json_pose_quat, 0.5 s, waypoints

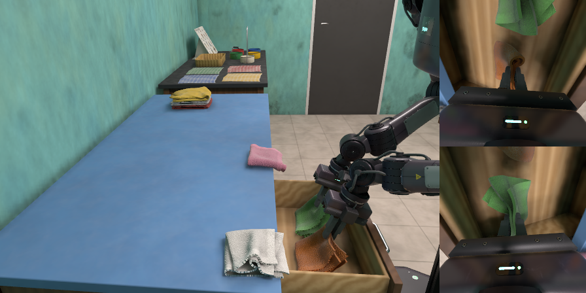R 342 -41 690, 34 0 -94, 94 0 34, 11. L 344 112 694, 35 0 -94, -94 0 -35, 9. Base. Camera 534 850 1285, 12 -91 -41, -99 -11 -4
{"right": {"position": [0.342, -0.041, 0.690], "rotation": [0.124, 0.698, 0.695, 0.123], "gripper": 0.011}, "left": {"position": [0.344, 0.112, 0.694], "rotation": [0.123, -0.694, 0.698, -0.126], "gripper": 0.009}, "base": [0.000, 0.000, 0.000]}

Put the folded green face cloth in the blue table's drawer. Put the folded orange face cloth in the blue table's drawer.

{"right": {"position": [0.335, -0.043, 0.668], "rotation": [0.072, 0.705, 0.702, 0.069], "gripper": 0.006}, "left": {"position": [0.339, 0.116, 0.668], "rotation": [0.072, -0.701, 0.705, -0.074], "gripper": 0.004}}
